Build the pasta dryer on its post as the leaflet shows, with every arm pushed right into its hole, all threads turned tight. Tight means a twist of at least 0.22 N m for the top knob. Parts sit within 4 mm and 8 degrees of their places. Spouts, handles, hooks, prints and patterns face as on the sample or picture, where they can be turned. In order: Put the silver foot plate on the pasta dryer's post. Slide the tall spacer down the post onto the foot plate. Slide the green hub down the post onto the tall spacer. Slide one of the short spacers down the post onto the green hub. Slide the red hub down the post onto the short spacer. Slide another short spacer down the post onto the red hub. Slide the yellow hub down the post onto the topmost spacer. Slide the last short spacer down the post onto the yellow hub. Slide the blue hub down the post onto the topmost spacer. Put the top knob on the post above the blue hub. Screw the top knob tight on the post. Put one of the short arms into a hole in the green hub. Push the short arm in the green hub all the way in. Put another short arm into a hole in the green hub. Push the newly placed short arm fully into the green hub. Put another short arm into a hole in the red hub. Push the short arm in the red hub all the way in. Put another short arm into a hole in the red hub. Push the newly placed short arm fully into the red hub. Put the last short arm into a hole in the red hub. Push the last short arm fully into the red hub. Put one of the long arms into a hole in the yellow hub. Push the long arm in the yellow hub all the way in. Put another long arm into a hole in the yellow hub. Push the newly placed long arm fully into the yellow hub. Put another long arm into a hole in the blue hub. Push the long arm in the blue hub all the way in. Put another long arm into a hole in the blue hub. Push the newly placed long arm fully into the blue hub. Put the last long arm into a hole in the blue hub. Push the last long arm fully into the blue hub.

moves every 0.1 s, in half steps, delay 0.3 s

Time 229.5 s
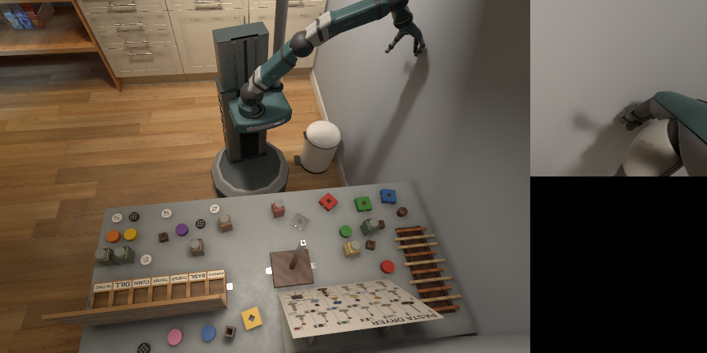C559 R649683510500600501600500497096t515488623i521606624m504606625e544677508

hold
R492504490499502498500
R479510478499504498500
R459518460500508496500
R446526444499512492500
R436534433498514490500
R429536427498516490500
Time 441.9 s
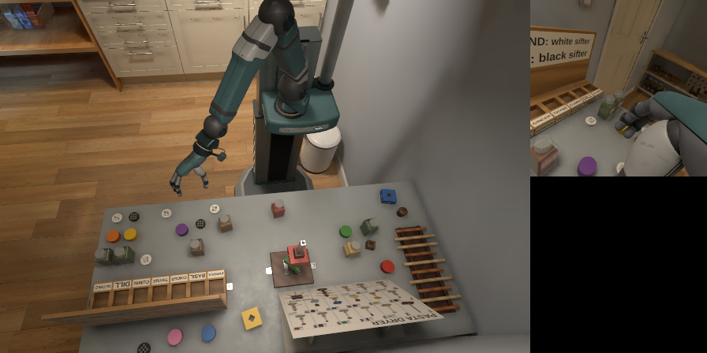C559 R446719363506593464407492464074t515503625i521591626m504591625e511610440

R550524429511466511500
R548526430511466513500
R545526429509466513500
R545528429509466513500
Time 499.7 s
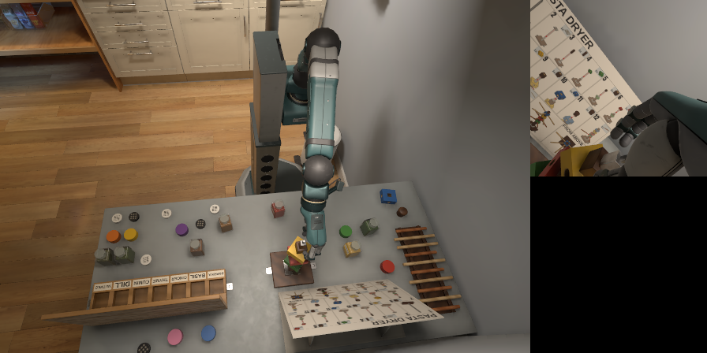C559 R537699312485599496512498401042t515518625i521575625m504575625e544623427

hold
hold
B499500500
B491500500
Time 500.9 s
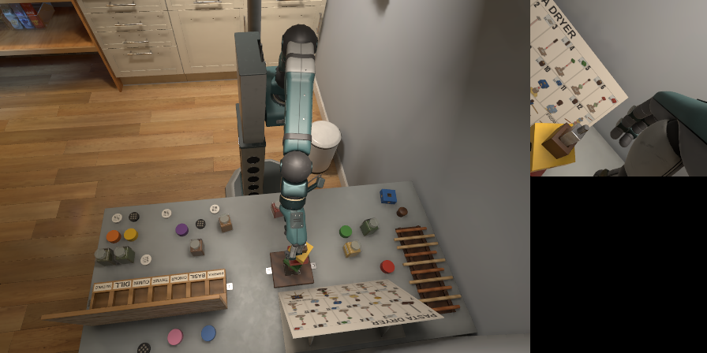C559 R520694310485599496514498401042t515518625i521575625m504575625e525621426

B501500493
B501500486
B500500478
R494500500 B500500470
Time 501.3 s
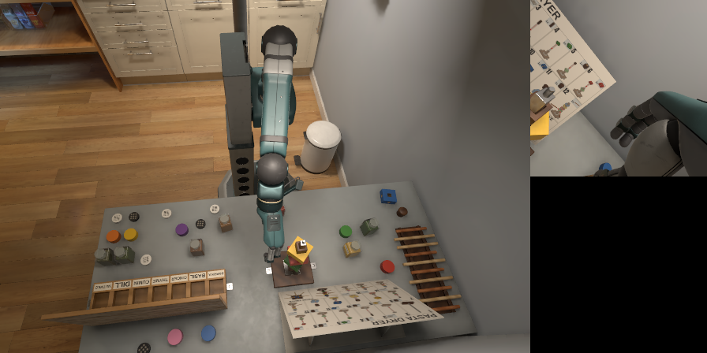C559 R508694308485599496513498401042t515518625i521575625m504575625e515621425

B500500464
B500500457
B500500451
B500500445
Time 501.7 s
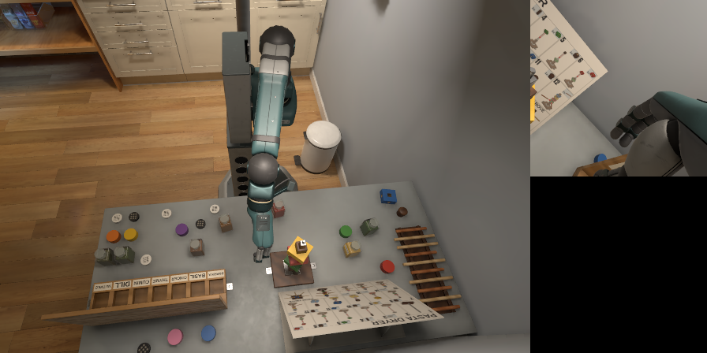C559 R500694309485599497508498400042t515518625i521575625m504575625e512621424

R500500500 B500500440
B500500435
R498500501 B500500430
B500500425
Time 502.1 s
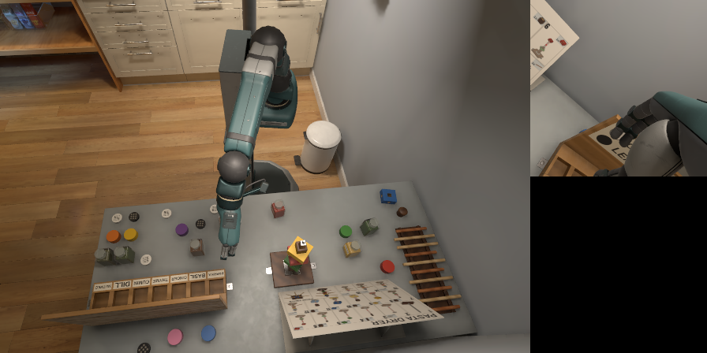C559 R481694310485599499496498400042t515518625i521575625m504575625e505621423

B500500421
R498500501 B500500418
B500500415
B500500413
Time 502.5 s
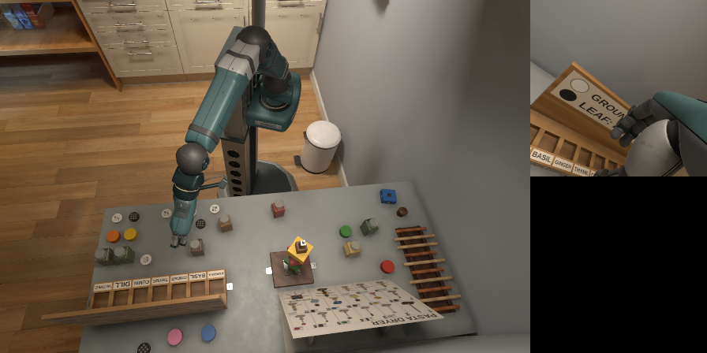C559 R446694319485599502474498403042t515518625i521575625m504575625e495621424

B500500412
B500500411
B500500410
B500500410
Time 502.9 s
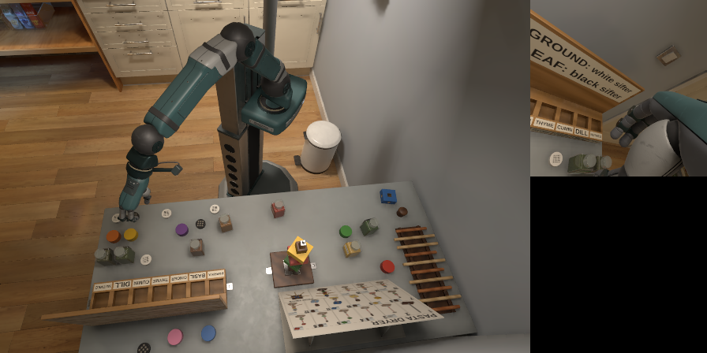C559 R410694337485599506452498412042t515518625i521575625m504575625e483621427

B500500411
B500500412
B500500414
B500500417
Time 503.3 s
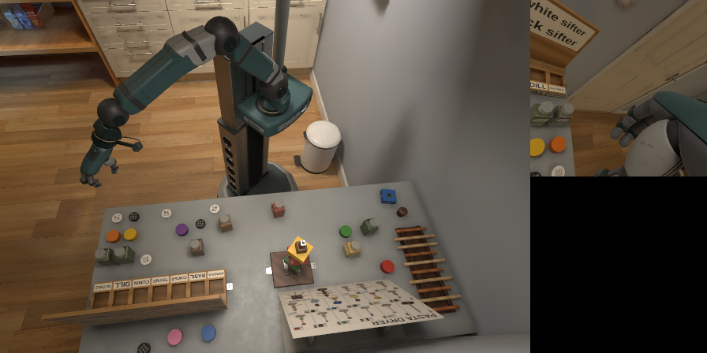C559 R378694365487599509431498427042t515518625i521575625m504575625e472621434

B500500421
B500500424
B500500428
B500500432
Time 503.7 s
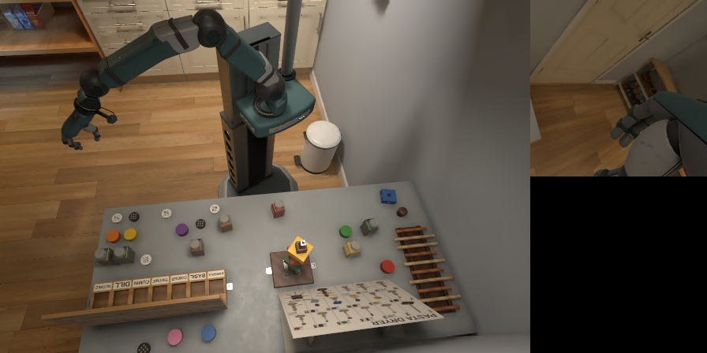C559 R356694399490599512416498446042t515518625i521575625m504575625e463621443

B500500437
R502498499 B500500444
B500500449
R499500498 B500500456
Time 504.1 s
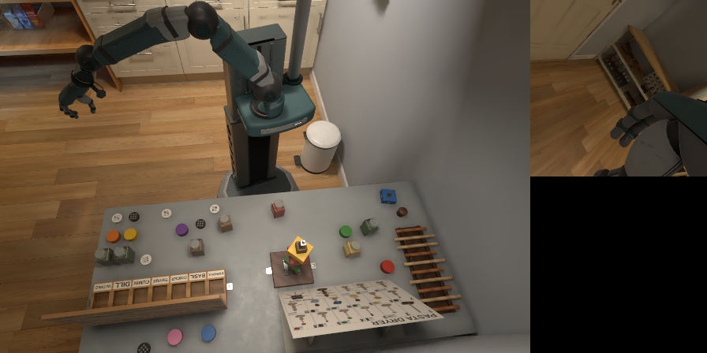C559 R343694432493599514406498465042t515518625i521575625m504575625e458621452

B500500462
R500500500 B500500469
B500500475
R502500499 B500500482
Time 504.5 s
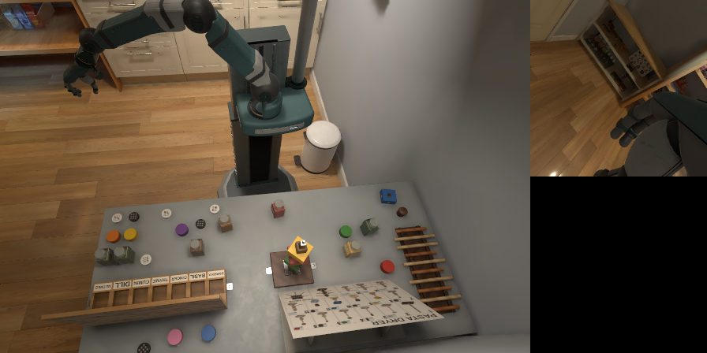C559 R339694456495599515402498479042t515518625i521575625m504575625e455621459

R501500497 B500500490
hold
hold
R525504488499498498500t500497500i500504500m500503500
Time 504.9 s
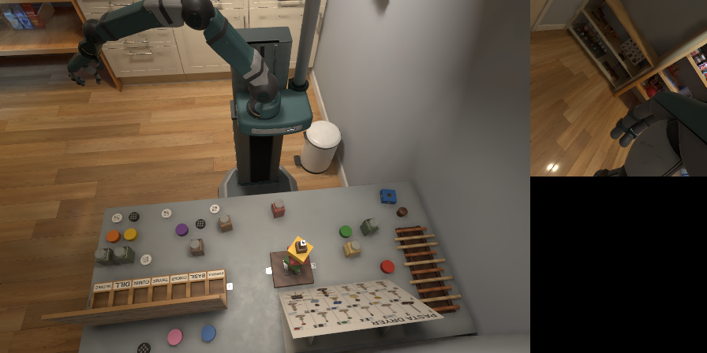C559 R338694468496599515401498487042t515518625i521575625m504575625e454621462

R550508474500496494500t500485500i500516500m500515500
R568508465499496492500t500484500i500516500m500516500
R573508461499494492500
R583512455498492490500
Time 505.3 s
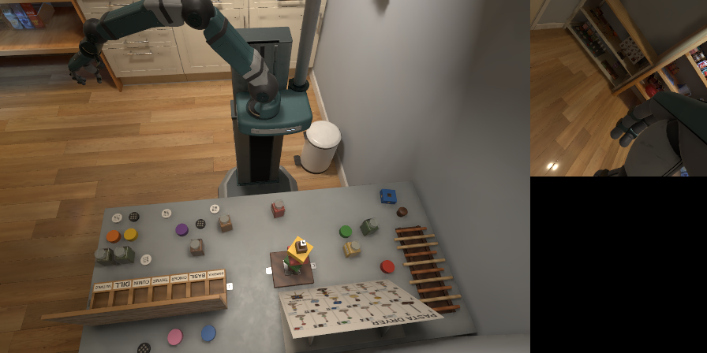C559 R340695468497599515401498487042t515518625i521575625m504576625e455620462

R594514449500492489500
R601514446499490487500
R602514448499490487500
R599514447499490487500
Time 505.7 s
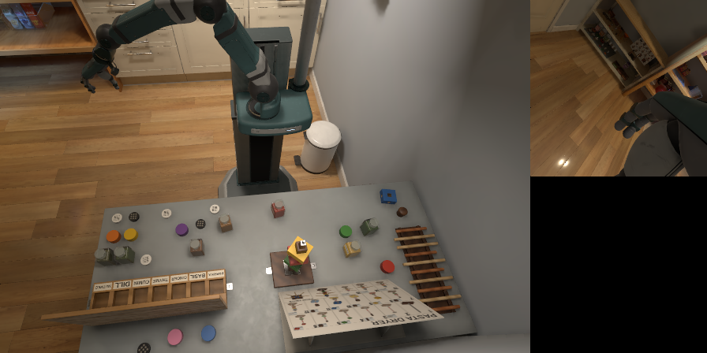C559 R355697460501599514402504483073t515503625i521591625m504591625e466614460

R599514447499488487500
R601514444499488487500
R603516443501486487500
R602516442501484487500
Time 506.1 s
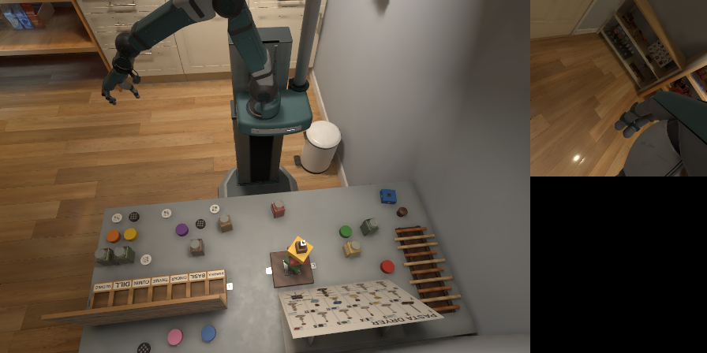C559 R373699451507599515403510477074t515502624i521591625m504591625e479608457

R600514442501482487500
R602514442501482487500
R602514442501480487500
R602516442502478489500
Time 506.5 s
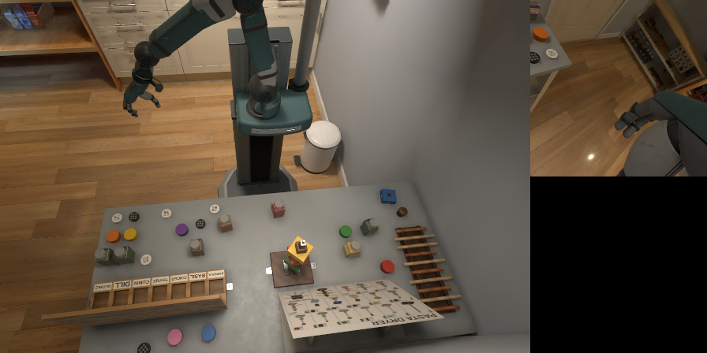C559 R397703440514598516408519466074t515502624i521591625m504591625e492605457

R603516439504476488500
R605514438504472488500
R605514438504470488500
R605514438504468488500
